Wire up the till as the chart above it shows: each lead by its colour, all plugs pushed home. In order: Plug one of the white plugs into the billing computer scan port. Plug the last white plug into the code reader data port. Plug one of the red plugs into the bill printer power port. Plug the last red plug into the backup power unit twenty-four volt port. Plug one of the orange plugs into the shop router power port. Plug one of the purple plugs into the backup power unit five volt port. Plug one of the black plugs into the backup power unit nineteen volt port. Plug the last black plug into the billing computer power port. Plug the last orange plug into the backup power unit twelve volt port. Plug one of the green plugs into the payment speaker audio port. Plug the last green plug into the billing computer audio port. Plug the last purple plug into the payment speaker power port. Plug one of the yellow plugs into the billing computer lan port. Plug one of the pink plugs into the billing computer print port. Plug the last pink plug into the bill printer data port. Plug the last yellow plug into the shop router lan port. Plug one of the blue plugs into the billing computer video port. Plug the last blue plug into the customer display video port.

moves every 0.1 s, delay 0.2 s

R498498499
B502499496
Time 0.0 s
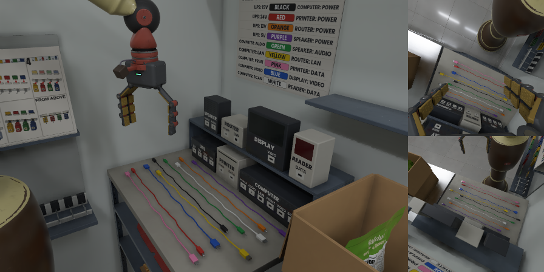C522 R464570436500600500413500550132e377452407

B506496484
B512491469
B518487455
B522483443
R502500499 B526480433
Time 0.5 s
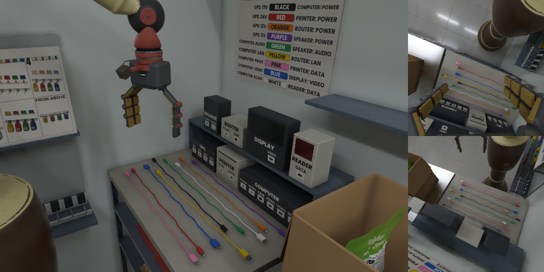C522 R472570429501600500418501557132e383452407

B528478428
B528478426
B527479429
B525481435
B522483444
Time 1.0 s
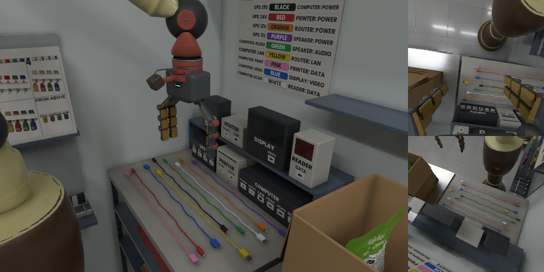C522 R495570401500600500435500576132e402452403

B517487456
B512492471
B505496487
hold
hold
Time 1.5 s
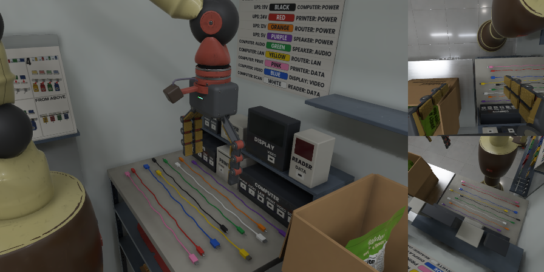C522 R504570384500600500446500584132e412452399

hold
hold
hold
hold
hold
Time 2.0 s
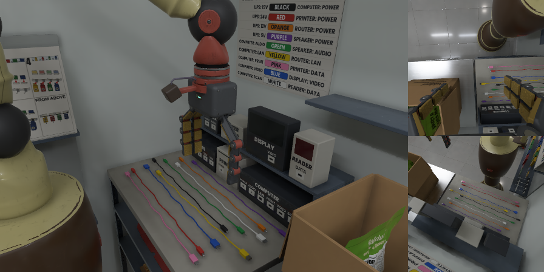C522 R504570384500600500446500584132e413452399

hold
R506512509500509499500
R516527519500518499460
R522538527500524500460
R524541530501527499460
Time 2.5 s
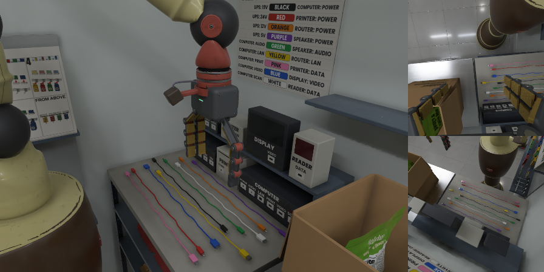C522 R507575388501600500457500590132e418453399

R522543532501529498500
R520542533500529497500
R519542533500529497460
R519542534500529497460
R520543534500529497460
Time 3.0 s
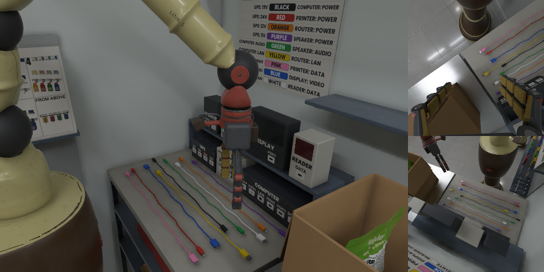C522 R520598404502600499508501600111e438463404

R520543535500529497460
R520544534500529498460
R520543534500529498460
R521542533500528497460
R521540532500527497460
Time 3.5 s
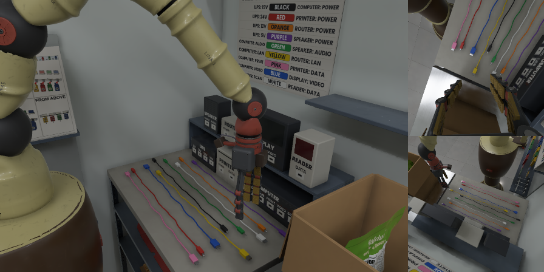C522 R531622422503600496558502581065e457478413

R519536527500523498467
R516531522500519498500
R512524514500512498500
R507518507
R504511501500501499500
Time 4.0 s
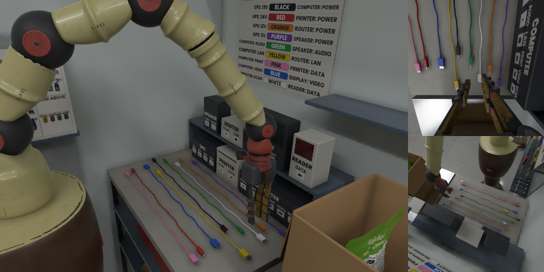C522 R541641435503600494584501554023e470494423

R501507499
hold
hold
hold
hold
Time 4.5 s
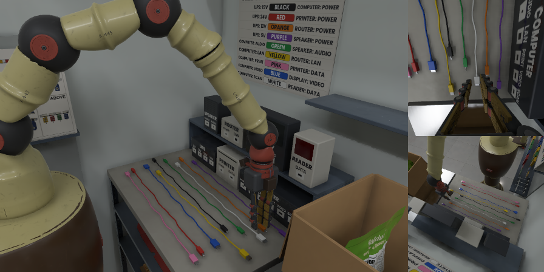C522 R543645435503600494585501553023e472497423

hold
R498498500
R497497500
hold
R498497500
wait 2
R501506500
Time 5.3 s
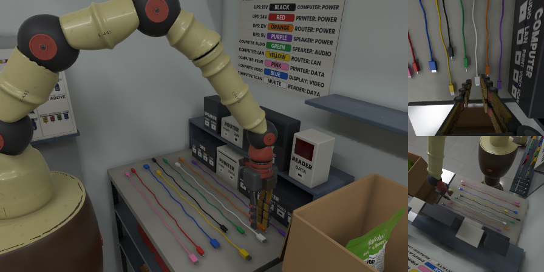C522 R542644435503600494585500553023e472497423

R502514499
R501519499501500500500
R501517500
R500514500
R499511500
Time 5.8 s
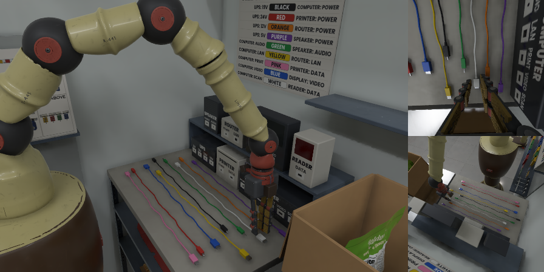C522 R544652435503600494585500553023e475502423

R498507500
R498504500
hold
hold
R498503500499500500485
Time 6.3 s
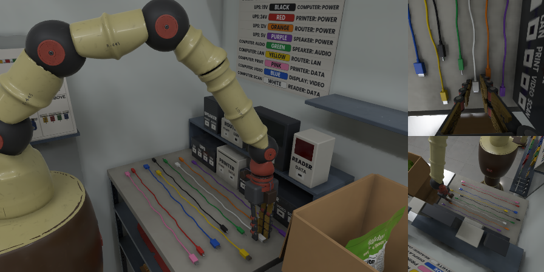C522 R544655435504600495585499553023e477504423

hold
hold
hold
hold
hold
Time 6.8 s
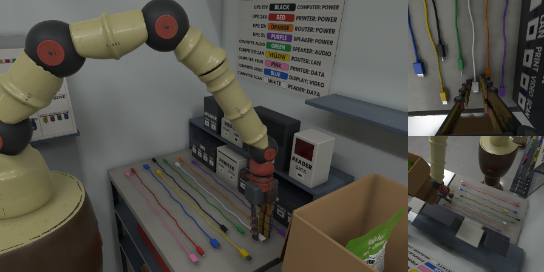C522 R544655435504600495585499553020e477505423

hold
hold
hold
hold
R496494498499498501500
R497485498499495501500
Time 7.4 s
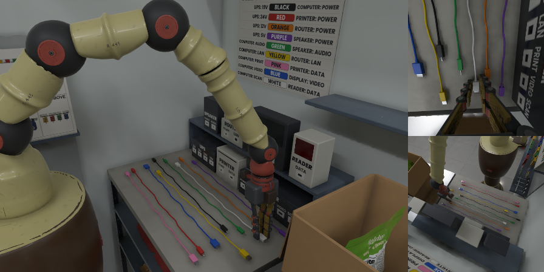C522 R545655435504600495585499553016e477505423

R502481499500488500500
R504483499500480500500
R505488498500474500500
R506490498500472500500
R506491496501471500500
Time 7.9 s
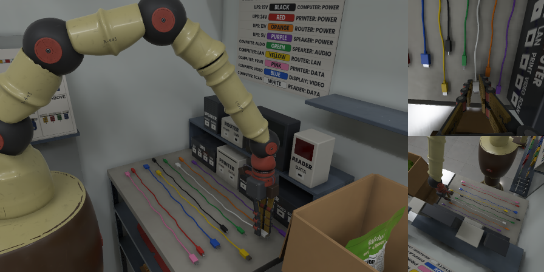C522 R545649435505600495571500570016e475500422

R505491495501471500500
R504491494500471500500
R504491494500472500500
R505491496500471499500
R506492498500471500500
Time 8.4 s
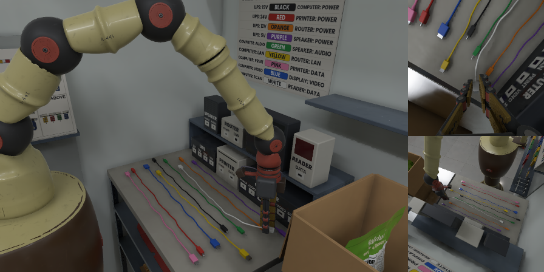C522 R549645432506600499525500597016e474498419

R507495500500471500500
R508498502501471500500
R508502504501471500500
R509503505500473500500
R509504506500479499500
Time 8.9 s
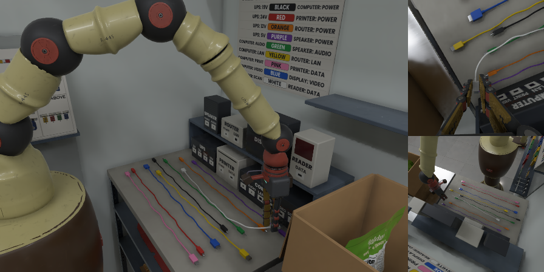C522 R553643432505600503473499596016e476500417

R510504507500485499500
R510502506
R507500505500498500500
R505498504
R503498503
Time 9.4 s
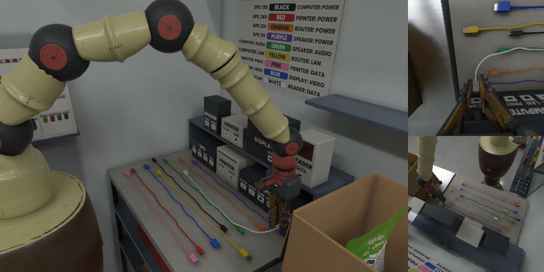C522 R559646435505600504447499585016e480505419

R502499502
R501498502
hold
hold
hold
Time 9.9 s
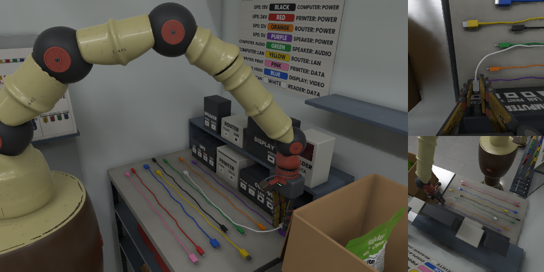C522 R561646436504600504447499585016e480507419

R502498501500499500500
R505498503
R505498504500499500500
R503498504
R503497503
R503498503
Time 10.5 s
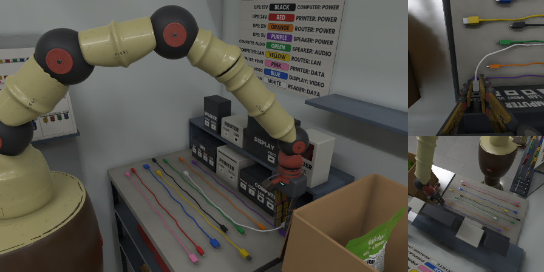C522 R563646437504600504446499584016e482508420

R506498505
R508498506
R510498508
R512498509
hold
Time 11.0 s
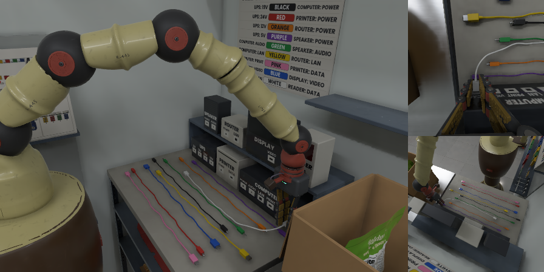C522 R565646438503600504446498584016e483511421

R508497506
R503497503
R499498500
R498497500
R499497501
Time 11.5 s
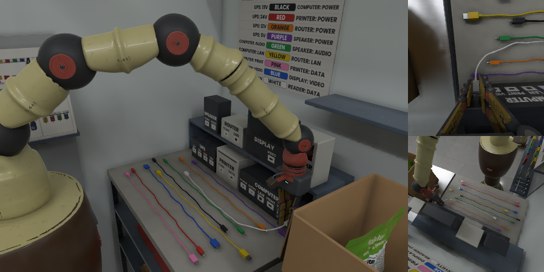C522 R565646439503600504446499584016e483511421

hold
hold
R499497501501500499510
R499497501501500499509
hold
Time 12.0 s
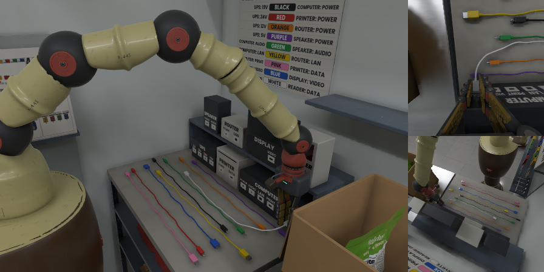C522 R565646439504600504446498584016e483510420

R499497501500500499500
hold
hold
hold
hold
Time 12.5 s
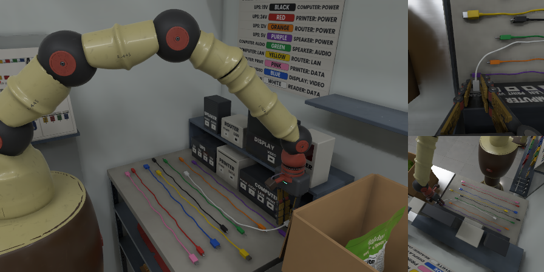C522 R565646439504600504446499584025e482510420

R494487499
R486478499500499500497
R470476505500495500500
R456482515500490500500
R451489529500483500500
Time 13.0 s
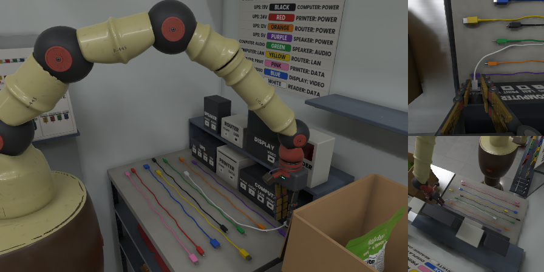C522 R559640439504600505443499582025e477502420

R451496540500478500500
R453500547500476500500
R457499550500476500500
R458498551500476501500
R459498552500476501500
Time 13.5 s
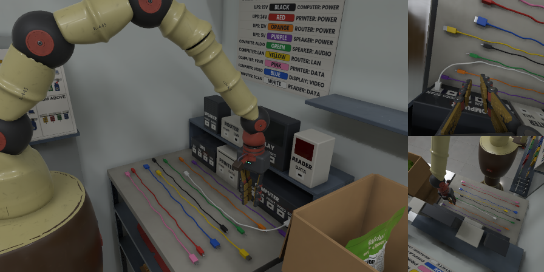C522 R535638460504600506417500556022e465491431

R460498552501476501500
R460499553501476501500
R461498553501476500500
R461498553501476500500
R461498552501476500500
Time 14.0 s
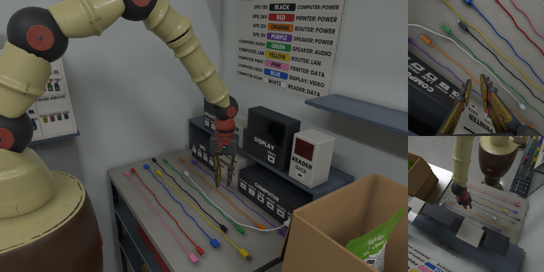C522 R514638488501600506401500515022e455489446

R461499552501476501500
R460499551501477501500
R461499549501477501500
R465502541501480500500
R470506532501485500500
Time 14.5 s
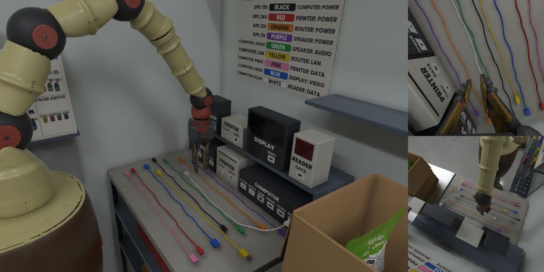C522 R493638516498600506404500472022e445491461

R478510522501491501500
R487511514501495501500
R494509506
R497506502
R499501500
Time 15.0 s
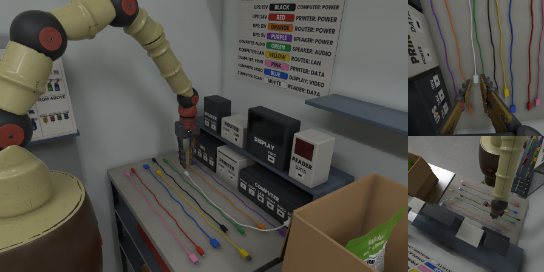C522 R483643527497600506410500456022e441495469

hold
hold
hold
hold
R501498498
R501498497
